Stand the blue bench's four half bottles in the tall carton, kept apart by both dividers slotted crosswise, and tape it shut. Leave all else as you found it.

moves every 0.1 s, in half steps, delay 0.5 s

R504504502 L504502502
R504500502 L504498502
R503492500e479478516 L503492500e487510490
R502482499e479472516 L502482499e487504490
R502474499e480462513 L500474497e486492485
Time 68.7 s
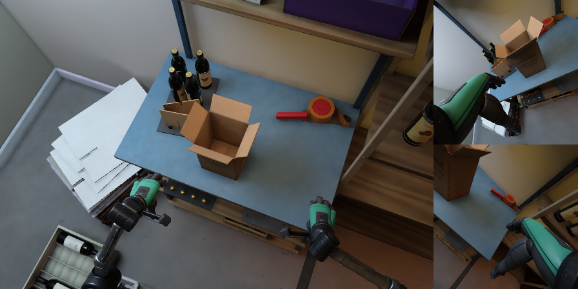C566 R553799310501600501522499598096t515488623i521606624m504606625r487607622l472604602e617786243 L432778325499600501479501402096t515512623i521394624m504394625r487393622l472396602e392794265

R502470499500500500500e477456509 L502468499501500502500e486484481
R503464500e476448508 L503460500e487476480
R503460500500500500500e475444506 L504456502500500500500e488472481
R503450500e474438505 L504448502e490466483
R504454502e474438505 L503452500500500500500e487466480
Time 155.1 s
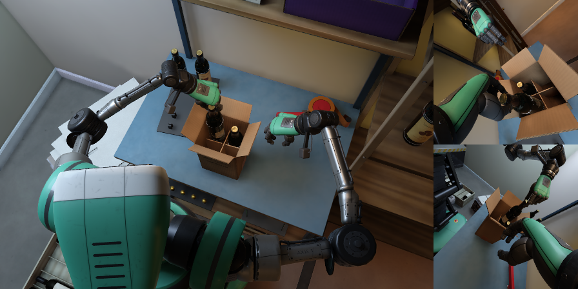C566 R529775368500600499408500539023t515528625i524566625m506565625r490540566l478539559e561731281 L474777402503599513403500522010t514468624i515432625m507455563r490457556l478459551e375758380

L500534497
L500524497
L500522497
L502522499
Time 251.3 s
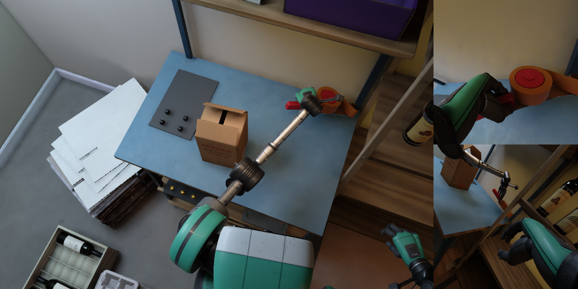C566 R615817297492593535480464591022t515528625i523566626m507566626r490540566l478539559e594825196 L572833434520598502510499401015t518472624i519442626m504442625r487442621l472442609e505800350

L496464471
L499482486t498466485m500510496r500502500l500501500
L504496495
hold
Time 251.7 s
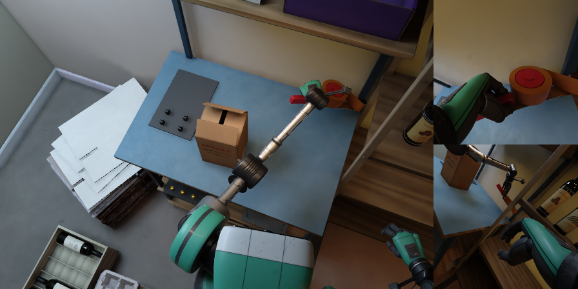C566 R615817298492593535480464591022t515528625i523566626m507566626r490540566l478539559e594825196 L574818431521598502511500401015t518472624i519442626m504442625r488443620l472442609e507795351

hold
L504498502t497466486r500503499l501501500
R504494499e500494500 L504488502e486498505
R504480499e498482501 L503474500500502497500e489484498
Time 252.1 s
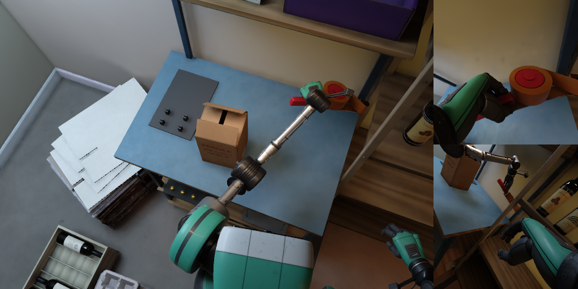C566 R615817297492593535480464591022t515528625i523566626m507566626r490540566l478539559e594825196 L572809424521598502511500401015t517472624i519442626m504442625r488442621l472442609e506798350

R502464499e496466501 L504456499e491464492
R500452497e497454500 L503446498e493452488
R502444499e503450500 L503440500e494444489
R504450499e502450499 L504446502e493448490
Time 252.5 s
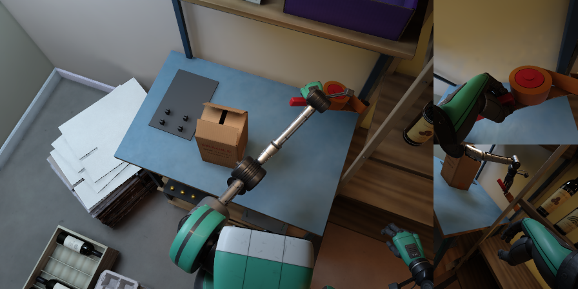C566 R615817297492593535480464591022t515528625i523566626m507566626r490540566l478539559e594825196 L572809424521598502511499401015t517472624i519442626m503442625r488443621l472443609e506798350

R506456501e500452497 L507454502502500499500e491452492
R504460502e498452497 L505460504e490454493
R503460500e496452495 L505460504t496466486i500525488l500501500e491454494
R503460500e496452495 L505458504e491452494
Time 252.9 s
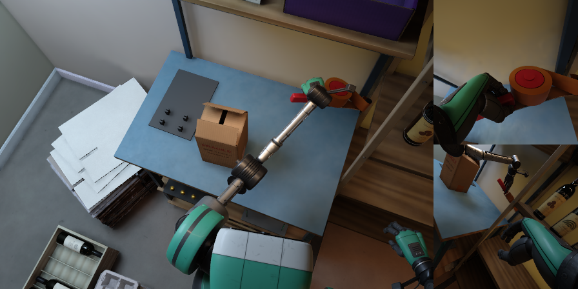C566 R615810297492593536480464591022t515528625i523566626m507566626r490540566l478539559e594819197 L572801424521598501510499400015t517473624i519442626m503442625r488443621l473443609e507789348

R504460499e498452497 L507458502e491454494
R504468499e494456495 L507466502e491458494
R504482499e491466494 L507482502i499524489m502509497l500502499e490474497
Re495486496 Le491500502
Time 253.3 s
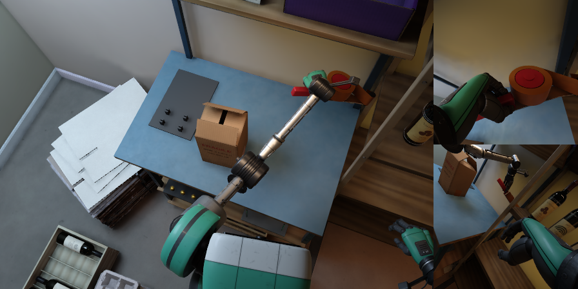C566 R615799297492593535480464591022t515528625i523566626m507566626r490540566l478539559e595808197 L572790424521598502510500400015t517473624i519442626m503442625r488443621l473443609e507776346

hold
hold
Lt496466486i500525488r500504499
hold
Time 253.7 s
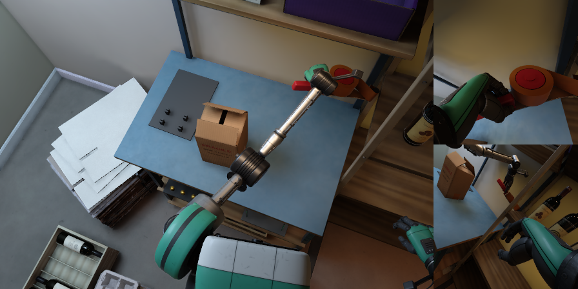C566 R615790297492593535480464591022t515528625i523566626m507566626r490540566l478539559e594798197 L572782424521598502509500400016t516473624i521442626m503442625r487442621l472443609e508763343

B500501502
R503502500 Lt496465485i498522489m500508497 B501507513
B501516531
L499500508499498498500 B502526549
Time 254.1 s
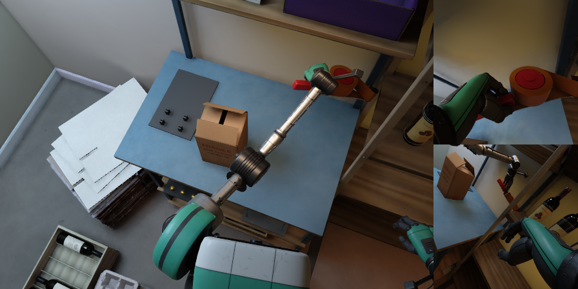C566 R615790297492593535480464591022t515528625i523566626m507566626r490540566l478539559e593797197 L572782424521598501510499400016t516473624i519442626m505442625r488443621l472443609e508761343

B502531559
L477496509 B502535562
B501533555
B501525541
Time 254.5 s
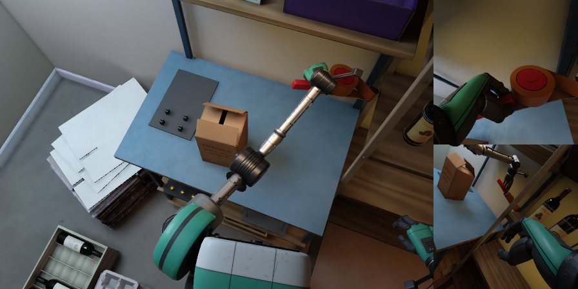C566 R615790299491593535479464591022t515528625i523566626m507566626r490540566l478539559e593796198 L570781425521598502511500401016t515474624i522443626m505443625r487443621l472442609e506761343

L513490488i499523489r501505498l501502500 B500513522
hold
hold
hold
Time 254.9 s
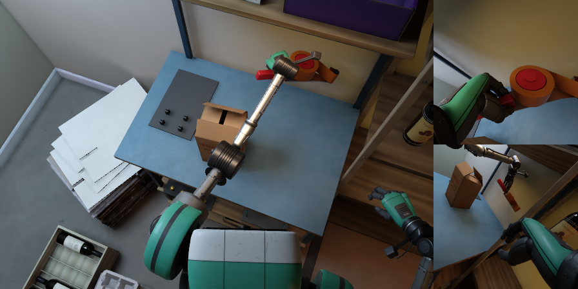C566 R598790324486593533465464587022t515528625i523566626m507566626r490540566l478539559e592797220 L534782442520598505527499404016t515474624i520443626m504443625r487443621l472443609e482763350

Li497521490m500507497l501503499
hold
hold
Lt498463485i495518491m500506498
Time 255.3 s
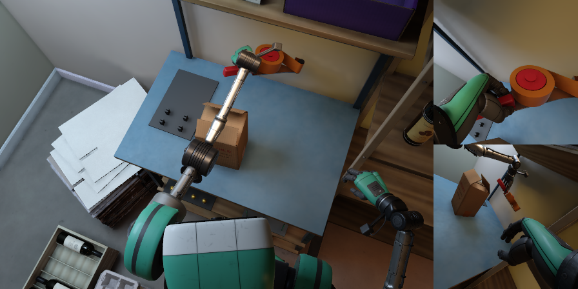C566 R585790335484593532458464584022t515528625i523566626m507566626r490540566l478539559e589796231 L512782447520598506534499406016t515474624i522443626m504443625r487443621l472442609e468763352

hold
L503494498
Lt499461485i492513494m501504499
Rt501500500i500501500 L497496500
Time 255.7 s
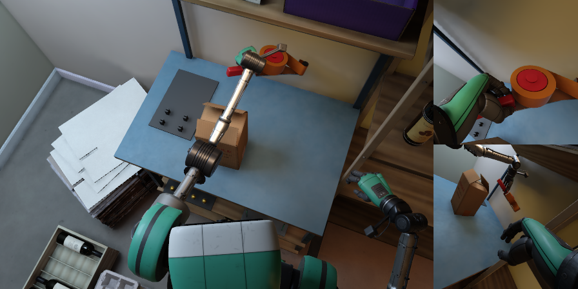C566 R586790334484593532459464584022t515528625i523566626m507566626r490540566l478539559e589796230 L514782447520598506534499406016t515475624i525445626m504443625r487443621l473442609e469763352

Rt520509499i501513501m500508502r500500502l501500501 Lt501461484i494516492
Rt543527489i503546495m500528505r499502524l501498508 Lt501464485i498522489m500507497
Rt548545473i503561484m499560496r495535552l495512535
Rt528556459i501554476m498569481r492589539l485551542
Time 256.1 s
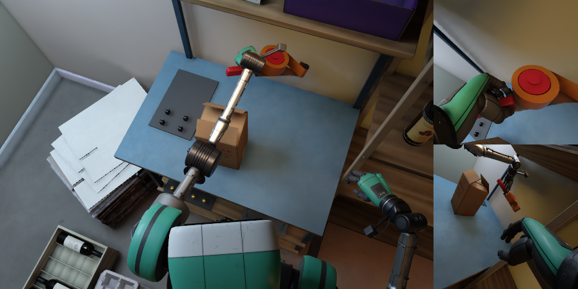C566 R587790334484593532459464584022t515528625i523566626m507566626r490540566l478539559e589796230 L514782446520598506534499406016t514477625i528448624m504444624r487443621l473442609e469763352

Rt503549459i500533476m498555472r494595508l478577519 L499496498i499524488
Rt488532474r497565479l485566493
Rt489515488l496532485
Rt492506497i500503497m499503497r500509491l502509493
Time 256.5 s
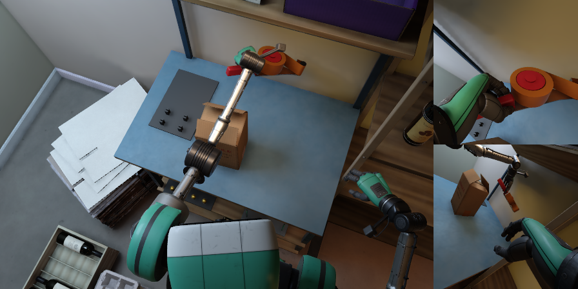C566 R586790334484593532459464584028t537537623i525584627m507577629r490539573l479538562e589796230 L514782447520598506534499406016t515474624i523443626m504443625r487443621l472443609e469763352

Rt496501501r500504496l501506494 L500494497503502500500
L501488494505508504500e491510502
Rt499500501i500501499 L501482492509516506500e479518506
Ri501501498 L502478489514524509500e473526507
